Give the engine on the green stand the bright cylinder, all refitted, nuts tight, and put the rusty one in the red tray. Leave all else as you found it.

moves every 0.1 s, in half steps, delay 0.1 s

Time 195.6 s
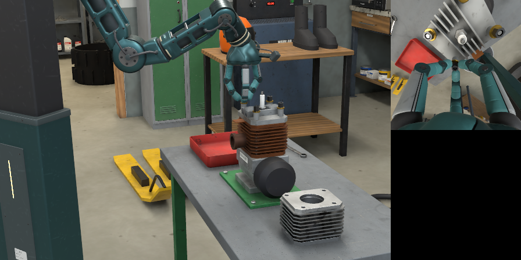C517 R529598649499600501411500454015t500483652i512507652m487508652e453565641

R503498501499516498500t500511495i486492492m513493493
R500500500499458498500t500508496
R500498500500412500500t500506498i489494494m510494495
R502498499500394500500t500507497i488493493m511494494
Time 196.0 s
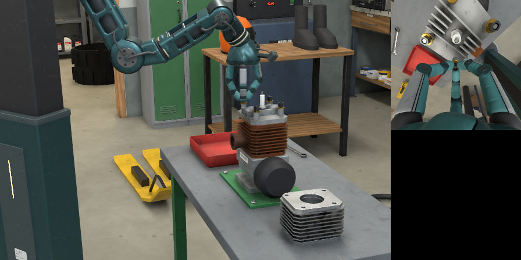C517 R529598649500600500413500450008t500487650i510506651m489506650e452565642

R500500500500390500500t500506497i491495494m508495495
R500498500500392500500t500502499i497498498m503498498
R500498500502406499500t500499500i501500500m499500500
R500500500502482499500t500499500
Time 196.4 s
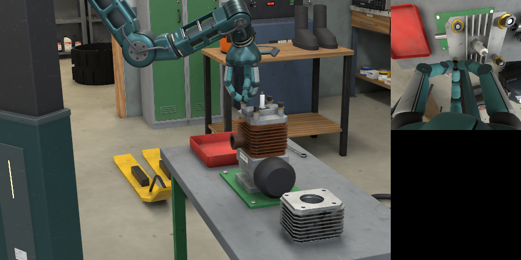C517 R529598649500600500476500403010t500486651i511506651m489507651e461561638

R500500500501566502500
R498500501499602503500
R498498501500608500500t500499500m500500501
R498500501499608498500t500504499i494496497m505497498
